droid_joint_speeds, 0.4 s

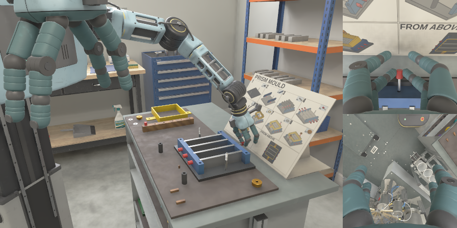R joints -43 132 60 104 -59 90 139, 428 -195 455, 0 0 -100, 0 100 0, 112, tips 19 -66 131, 19 66 131, -19 66 131, -19 -66 131. L joints 76 60 -122 64 -101 36 -24, 492 549 54, 24 24 -94, 72 -70 0, 29, tips 18 22 131, 19 -23 131, -19 -13 129, -19 12 129. Torso joints 889. Base. Camera 658 -402 539, -44 82 -37, 89 46 -3

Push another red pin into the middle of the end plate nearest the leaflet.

[0.00, 0.00, 0.00, 0.00, 0.00, 0.00, 0.00, 0.00, 0.000, 0.000, 0.000, 0.000, 0.000, 0.000, 0.000, 0.000, 0.000, 0.000, 0.000, 0.000, 0.01, 0.02, -0.01, 0.05, -0.04, 0.00, 0.05, 0.74, 0.000, 0.000, 0.000, 0.000, 0.000, 0.000, 0.000, 0.000, 0.000, 0.000, 0.000, 0.000, 0.000, 0.000, 0.000, 0.000]
